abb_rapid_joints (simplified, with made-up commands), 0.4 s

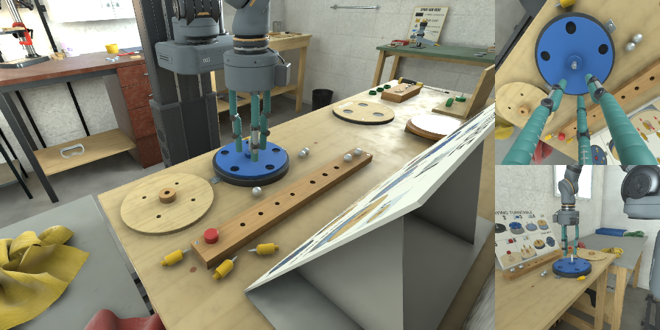R joints 24 -9 33 118 -9 33 -22, 520 -147 931, 0 0 -100, 1 100 0, 47. Torso joints 817. Base. Camera 911 -472 1213, -66 52 -54, 63 77 -3
MoveAbsJ [23.7,-9.1,33.4,118.2,-8.8,33.3,-22.4], v10, fine, tool0;
g_MoveTo 46.7;
Set_torso [816.6];
Set_base [0.0,0.0,0.0];

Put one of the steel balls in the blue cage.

MoveAbsJ [24.2,-6.2,43.5,98.2,-11.7,44.7,-23.5], v200, fine, tool0;
